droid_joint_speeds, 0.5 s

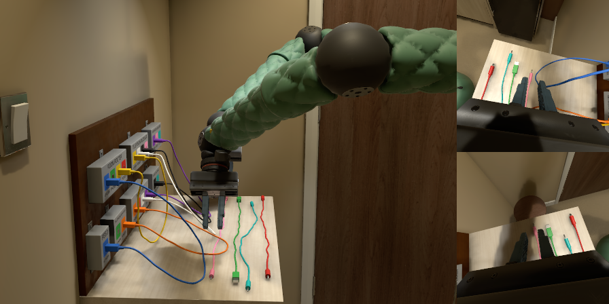R joints 100 35 -125 92 -103 92 -30, 831 -336 910, -2 -60 -80, -100 4 0, 22. L joints 94 24 -116 88 78 -99 154, 838 174 911, 0 60 -80, 100 -1 0, 22. Torso joints 716. Base. Camera 759 1258 1300, 4 -98 -20, -100 -4 0

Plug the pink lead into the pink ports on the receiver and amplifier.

[-0.01, 0.01, -0.01, 0.00, -0.01, -0.01, 0.00, 0.80, -0.01, 0.01, 0.00, -0.01, -0.01, 0.01, -0.01, 0.80, 0.000, 0.000, 0.000, 0.000]
